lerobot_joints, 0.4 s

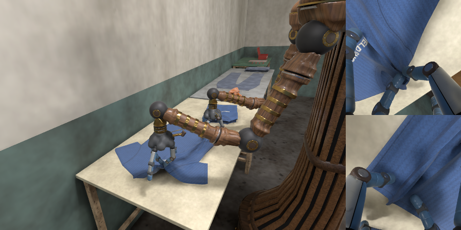R joints 49 12 -72 105 12 -108 37, 545 -116 817, -1 0 -100, 98 -18 -1, 51, tips 0 -36 176, 143 0 160, 0 35 176, -139 0 164. L joints 31 22 -13 94 5 -115 -21, 634 455 904, 0 0 -100, -100 7 0, 0, tips 0 10 175, 115 0 177, 0 -9 173, -116 0 177. Torso joints 472. Base. Camera 218 1127 1492, 42 -82 -39, -90 -44 -6
{"right_j1.pos": 49.0, "right_j2.pos": 11.5, "right_j3.pos": -72.4, "right_j4.pos": 104.5, "right_j5.pos": 11.7, "right_j6.pos": -107.8, "right_j7.pos": 36.8, "right_grip.pos": 26, "right_thumb_x.pos": 0.0, "right_thumb_y.pos": -36.0, "right_thumb_z.pos": 176.1, "right_index_x.pos": 142.6, "right_index_y.pos": -0.1, "right_index_z.pos": 160.3, "right_middle_x.pos": -0.1, "right_middle_y.pos": 35.1, "right_middle_z.pos": 175.7, "right_ring_x.pos": -138.8, "right_ring_y.pos": 0.1, "right_ring_z.pos": 163.8, "left_j1.pos": 31.2, "left_j2.pos": 21.7, "left_j3.pos": -12.9, "left_j4.pos": 94.4, "left_j5.pos": 5.5, "left_j6.pos": -115.4, "left_j7.pos": -20.8, "left_grip.pos": 0, "left_thumb_x.pos": 0.0, "left_thumb_y.pos": 10.2, "left_thumb_z.pos": 174.6, "left_index_x.pos": 115.4, "left_index_y.pos": 0.0, "left_index_z.pos": 176.9, "left_middle_x.pos": 0.1, "left_middle_y.pos": -8.9, "left_middle_z.pos": 173.5, "left_ring_x.pos": -115.6, "left_ring_y.pos": 0.0, "left_ring_z.pos": 177.1, "t1.pos": 471.8, "forward.pos": 0.0, "left.pos": 0.0, "turn_left.pos": 0.0}

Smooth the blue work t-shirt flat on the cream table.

{"right_j1.pos": 49.3, "right_j2.pos": 11.2, "right_j3.pos": -72.7, "right_j4.pos": 104.5, "right_j5.pos": 11.1, "right_j6.pos": -107.4, "right_j7.pos": 36.6, "right_grip.pos": 15, "right_thumb_x.pos": 0.0, "right_thumb_y.pos": -27.6, "right_thumb_z.pos": 174.5, "right_index_x.pos": 129.3, "right_index_y.pos": -0.1, "right_index_z.pos": 169.4, "right_middle_x.pos": 0.0, "right_middle_y.pos": 23.9, "right_middle_z.pos": 172.7, "right_ring_x.pos": -129.2, "right_ring_y.pos": 0.1, "right_ring_z.pos": 170.4, "left_j1.pos": 31.3, "left_j2.pos": 21.7, "left_j3.pos": -12.9, "left_j4.pos": 94.5, "left_j5.pos": 5.5, "left_j6.pos": -115.4, "left_j7.pos": -20.9, "left_grip.pos": 0, "left_thumb_x.pos": 0.0, "left_thumb_y.pos": -6.8, "left_thumb_z.pos": 162.6, "left_index_x.pos": 115.2, "left_index_y.pos": 0.0, "left_index_z.pos": 177.0, "left_middle_x.pos": 0.1, "left_middle_y.pos": 16.1, "left_middle_z.pos": 154.5, "left_ring_x.pos": -115.5, "left_ring_y.pos": 0.0, "left_ring_z.pos": 177.2, "t1.pos": 471.8, "forward.pos": 0.0, "left.pos": 0.0, "turn_left.pos": 0.0}
